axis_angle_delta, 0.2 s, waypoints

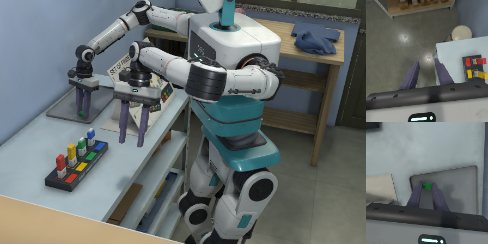R 478 -442 27, 11 8 -99, 58 -81 0, 28. L 427 167 250, 21 27 -94, 79 -62 0, 46. Base. Camera 708 1246 962, -33 -80 -50, -93 35 4

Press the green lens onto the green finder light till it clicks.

right position: 0.0 0.0 3.2; gripper: 1.7
left position: 0.0 0.0 0.0
base: 0.0 0.0 0.0
